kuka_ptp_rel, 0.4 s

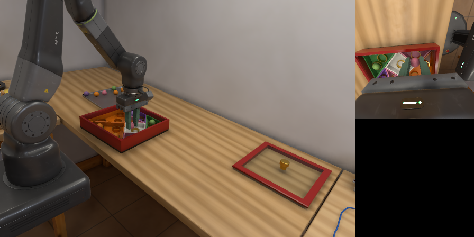R joints -7 25 114 0 41 -88, 400 -21 85, 0 0 -100, -100 -8 0, 24. Torso joints 485. Base. Camera -121 -704 538, 67 59 -44, 69 -72 9

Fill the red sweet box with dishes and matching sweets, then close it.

PTP_REL {A1 -0.03, A2 4.20, A3 1.86, A4 0.53, A5 -6.68, A6 0.07}
GRIP(22.6)
